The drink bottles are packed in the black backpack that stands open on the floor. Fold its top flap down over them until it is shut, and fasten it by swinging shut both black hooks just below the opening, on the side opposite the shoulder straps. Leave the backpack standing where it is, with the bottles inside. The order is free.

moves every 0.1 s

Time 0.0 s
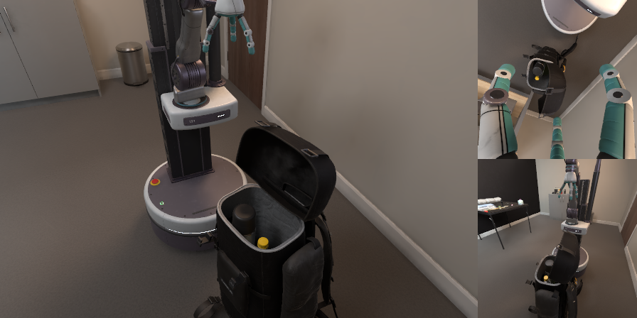C537 R495561455499600501592500540119t500431623i559534623m441534623e468535495

R499500500
Rt500497499i503502499m497502499
Rt500487494i511506494m489506494
Rt500476485i521512485m479512485
Rt500472479i524514479m476514479
Rt500479481i520511480m480511480
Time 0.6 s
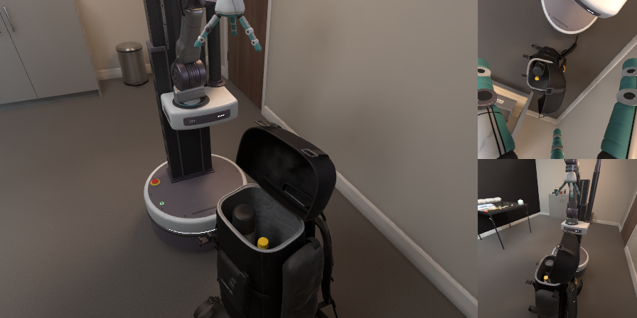C537 R495561455499600501592500540119t500406607i580546609m420546609e468535495

hold
hold
hold
R501500499500499500500
R509502496498494498500
R519505493495487497500
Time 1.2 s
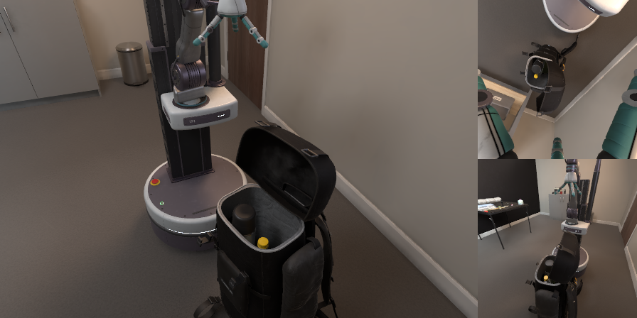C537 R497561454500600500590500543119t500400601i586550602m414550602e469535495

R531509490492480495500
R541511487490475494500
R546512485488473493500
R548512485487473493500
R549513485486474493500
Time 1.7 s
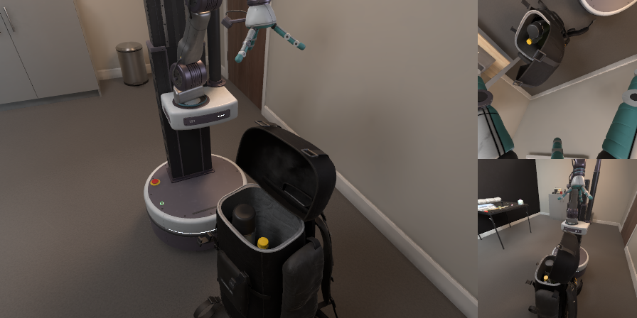C537 R520568447515598484561504579119t500400601i586550602m414550602e474537494

R551513484486474493500
R552513484485474493500
R554514484483474493500
R554514484482475493500
R555514483482476493500
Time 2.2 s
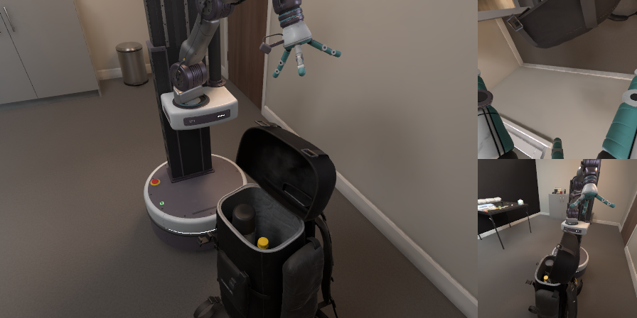C537 R548575438536588470521524595119t500400601i586550602m414550602e483541491

R555514482481477493500
R553514483481479494500
R543511486484483495500
R531507490488488496500
R516503494493494497500
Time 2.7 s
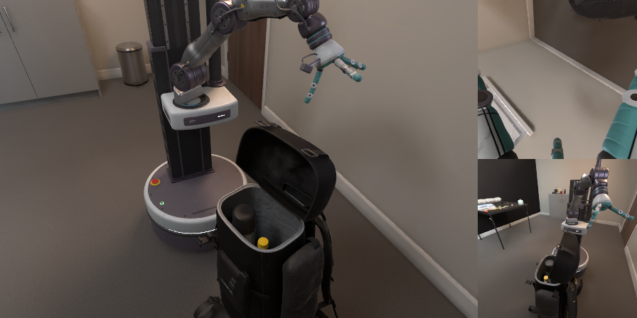C537 R569581431551577462497546589119t500400601i586550601m414550601e494549486

hold
hold
hold
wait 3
R497499499
hold
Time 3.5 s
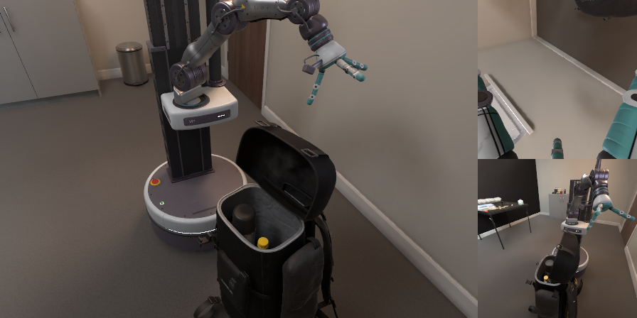C537 R571581430553575461496548587119t500400601i587550601m413550601e494549486

hold
hold
R498501500
R498505500e501507500
R499512500e501515499
R499519499e501521499
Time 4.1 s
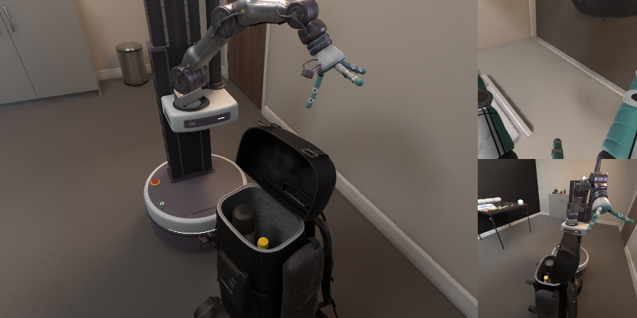C537 R571585430553575461496548587119t500400601i587550601m413550601e494552486

R498525499e500521500
R498526500e499522500
R498525500e500523500
R498523500e500523500
R498522500e501523499
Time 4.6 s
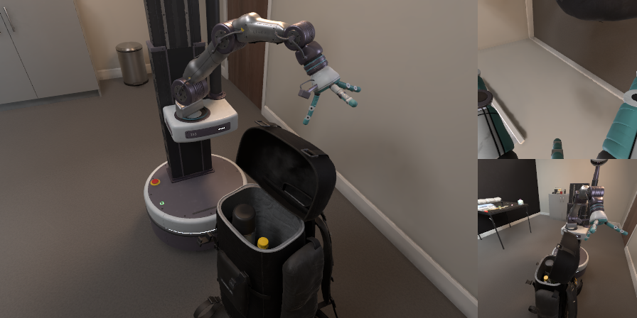C537 R570599430553575461496548587119t500400601i587550601m413550601e494563486

R499522500e501523499
R499521499e501523499
R499520499e501523499
R498521500e501522500
R498521500e500523500
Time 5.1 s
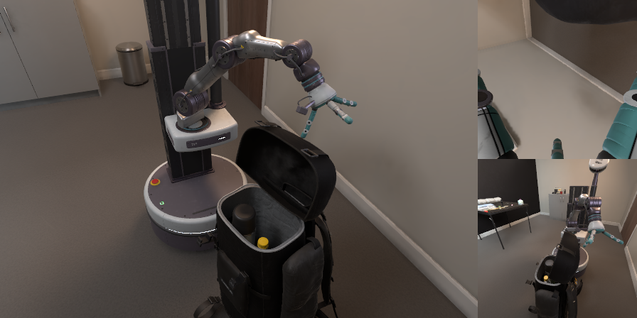C537 R570610430553575461496548587119t500400601i587550601m413550601e494575486

R498520500e501524499
R499517499e502525499
R499512500e502519499
hold
hold
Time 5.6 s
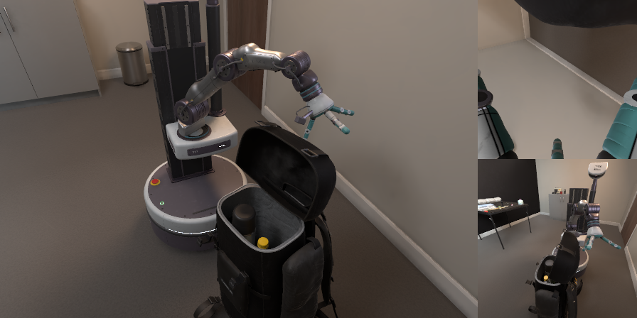C537 R571616430553575461496548587119t500400601i587550600m413550600e494585486

hold
hold
R498500498
R493497492500501501500
R487494486500503501500
R481490480500505500500
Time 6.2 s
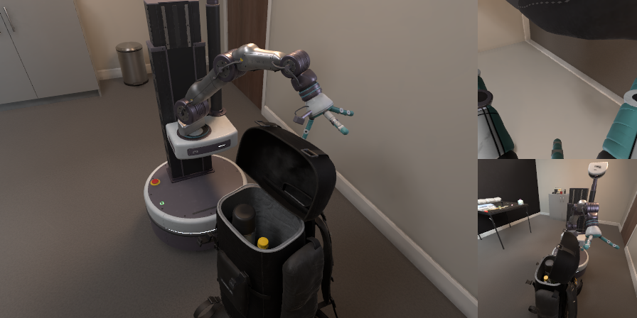C537 R568615428552576460497548588119t500400601i587550600m413550600e494585485

R476486477499506499500
R469484472499508500500
R464485468499508500500
R461491466498508501500
R459496467497506502500
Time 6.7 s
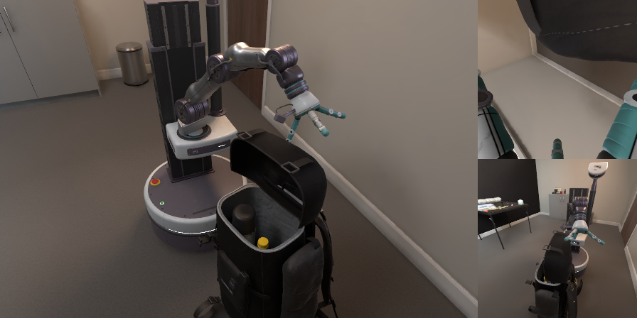C537 R553609413546575452509550586119t500400601i587550600m413550600e489584480

R458501467495505503500
R458506467495505503500
R459513467495504503500
R461518469495504503500
R463524471495503503500
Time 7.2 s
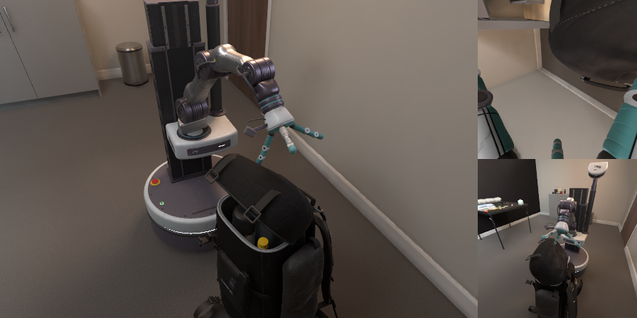C537 R533613397538573443512557581119t500400601i587550600m413550600e480581477

R466530474495503504500
R470536477495501504500
R473539480495501504500
R473539481496501504500
R471536480497502504500
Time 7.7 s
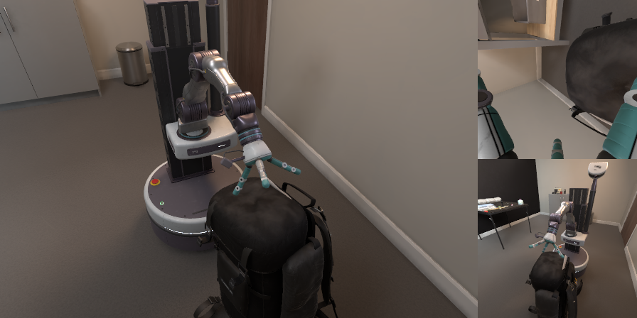C537 R519632386531570436510564576119t500400601i587550600m413550600e475582474

R466526475498505502500
R460518470499508501500
R456515467499510500500
R456517467500510500500
R456519468500510500500
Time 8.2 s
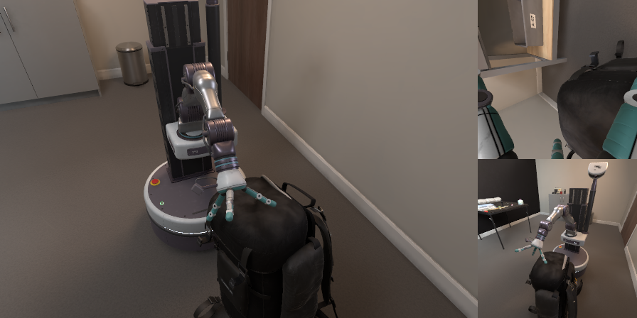C537 R499643371521570432518566573119t500400601i587550600m413550600e471589464

R456520468500509500500
R458523469499509500500
R460527471499508500500
R464534474499507500500
R468539476500506500500
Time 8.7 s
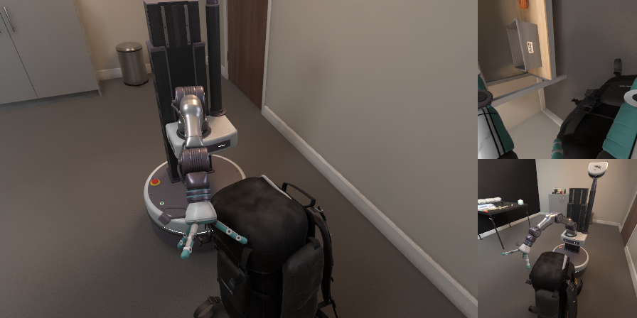C537 R479657356511570429529566569119t500400601i587550600m413550600e464602452

R471542478500506500500
R472542480499505500500
R477536484499504500500
R483526489499503500500
R490514494
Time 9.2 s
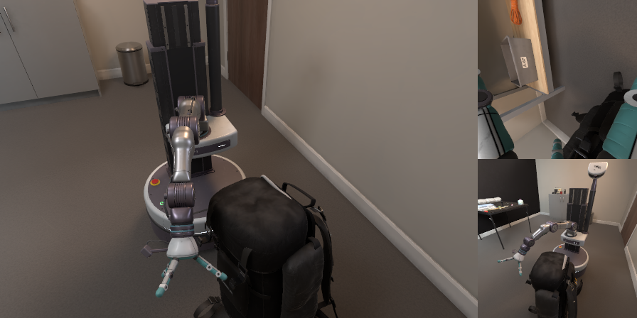C537 R467676347505570428534566567119t500400601i587550600m413550600e460622444

R495504498500501500500
hold
hold
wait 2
R501499501
hold
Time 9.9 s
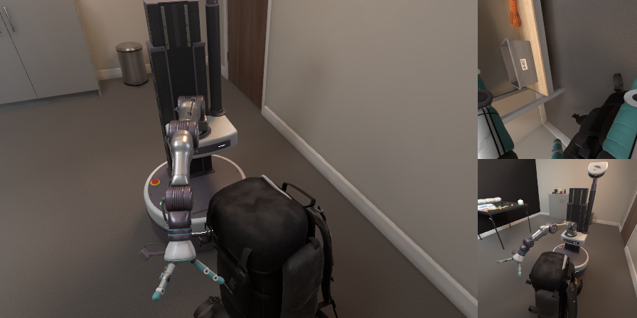C537 R466678347505570428535566567119t500400601i587550600m413550600e460623443

hold
hold
R501512501
R503527501
R504543501500499500500
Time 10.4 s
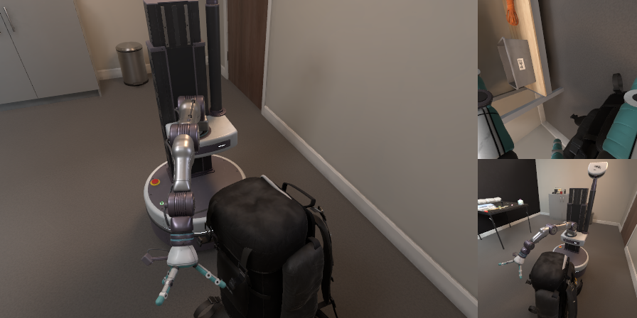C537 R467685347505570428535566567119t500400601i587550600m413550600e460626443

R505548502
R511542506500498499500
R517528510500497499500
R516509510
R511494507500498500500
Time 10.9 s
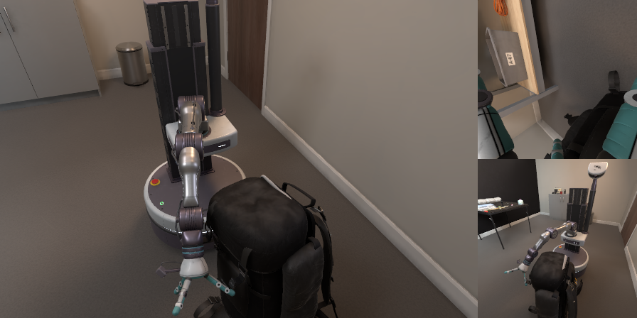C537 R473700350508570429533566568119t500400601i587550600m413550600e463634442

R505485504
R502483502
R502481502
R504481502m496502494
R506483503500499500500m495503493
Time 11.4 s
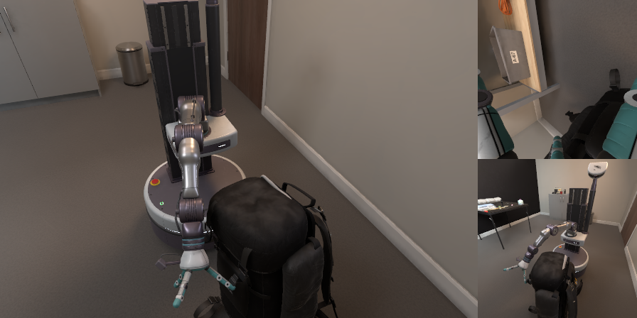C537 R474692351508570429532566568119t500400601i587550600m415549604e463627443

R508484505m494503491
R509487506500499499500m493504490
R510490506500499499500m492504488
R509494504
R504498502m493504489
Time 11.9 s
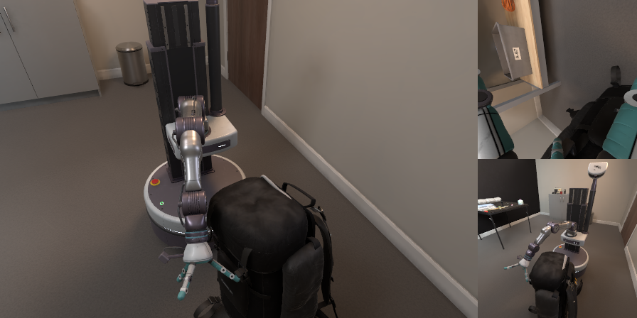C537 R477687352510569429531566568119t500400601i587550600m414550601e464621444

R493501496500502500500m493504489
R481504493501504500500m493504488
R471508500506505501500m495503492
R465511510511505502500m498501497
R467512521515504502500m499501499
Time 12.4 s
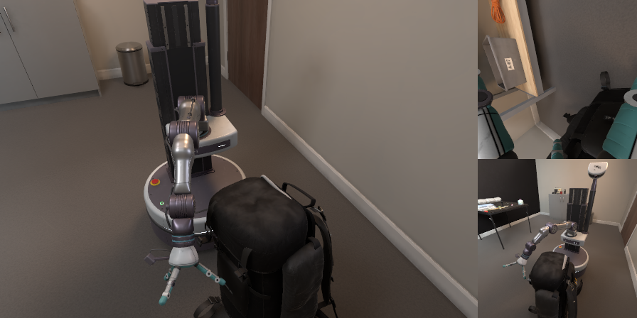C537 R464691354504577436534559573119t500400601i587550600m413550600e460624443

R471513530517503502500
R474513534519502502500
R474513534520502502500
R474513534520502501500
R474513534519503501500
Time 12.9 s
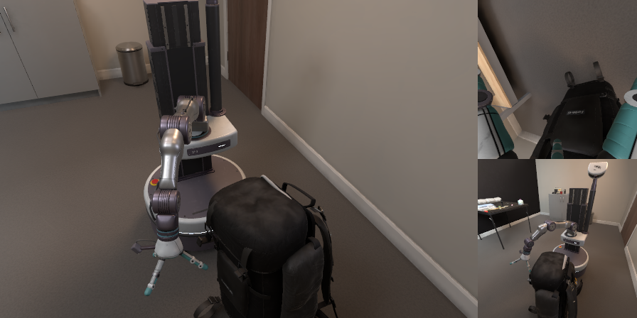C537 R453698370499592461536536586119t500400601i587550600m413550600e454620444

R474512534519503500500
R477512533519502500500
R489510531515500500500
R502507527510498500500
R507498518505498500500
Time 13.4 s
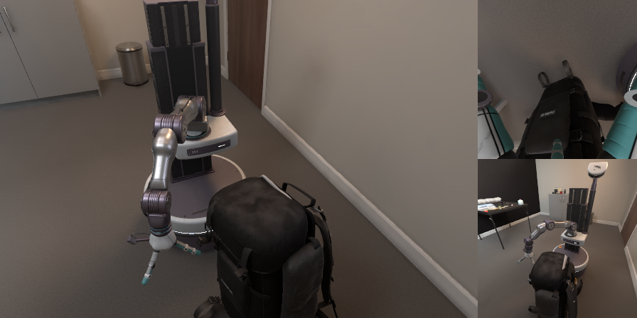C537 R446703387499599489537511592119t500400601i587550600m413550600e450619444

R507489509502498500500
R504484503501499500500
R502484501
R501483501
R502483502
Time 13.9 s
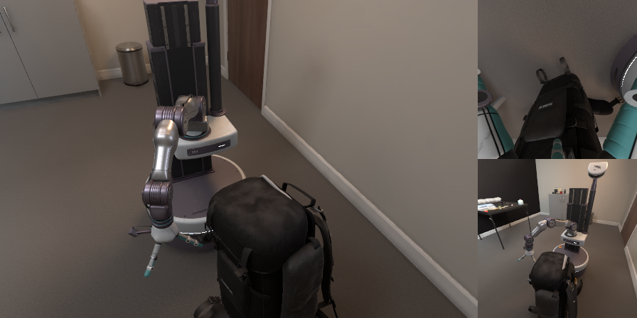C537 R448696389499599490536510593119t500400601i587550600m413550601e451613446

R503484502500499500500
R505487504
R507489504500498500500
R507491504m498501497
R504495503
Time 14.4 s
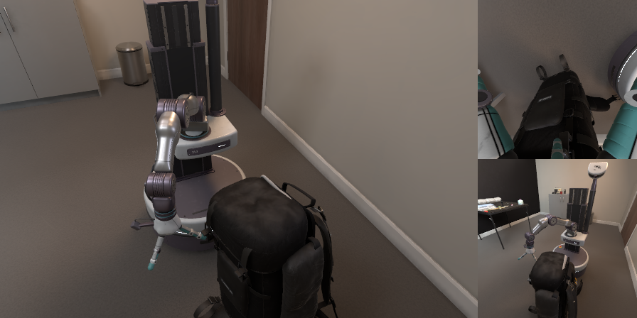C537 R451690390500599490534510594119t500400601i587550600m414550602e452608448

R502498502m498501497
hold
Rm496502495
R499498500m496503493
R489494495500502500500
R479487491500504500500m495503492
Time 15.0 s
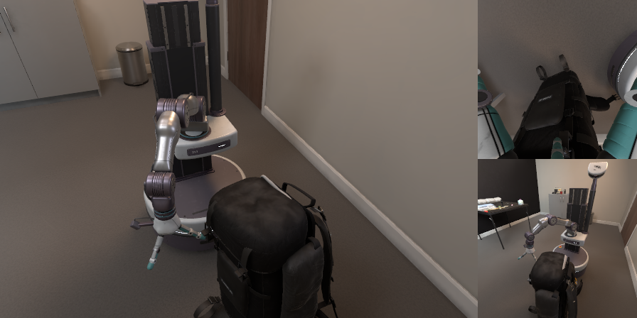C537 R449689390499599490535510593119t500400601i587550600m413550601e452608448

R476473489500505500500m496502494
R478462490500505500500m498501497
R484460493m499500499
R491467496500502500500
R496481498
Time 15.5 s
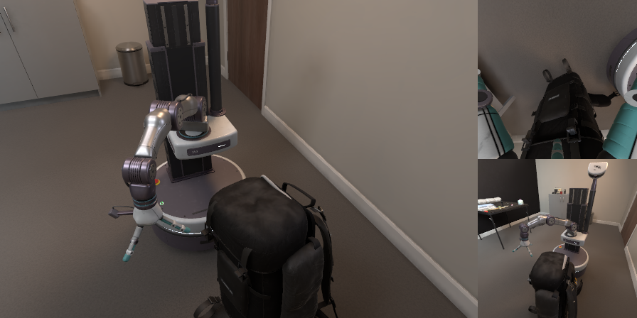C537 R440674385499599490541510591119t500400601i587550600m413550600e447610448

R498493500
hold
hold
hold
hold
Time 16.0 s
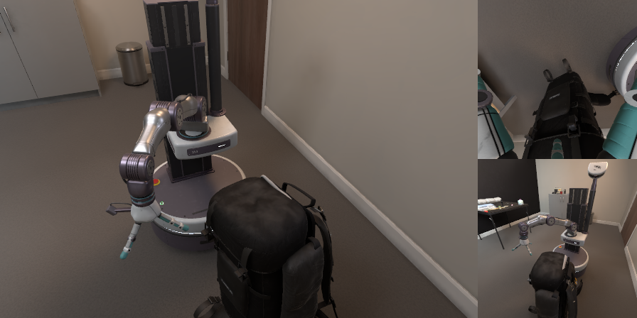C537 R440671385499600490542509590119t500400601i587550600m413550600e447610448

hold
hold
hold
hold
hold
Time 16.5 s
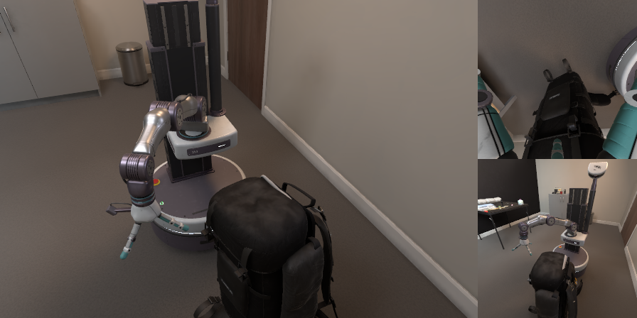C537 R440671385499600490542509590119t500400601i587550600m413550600e447610448

done
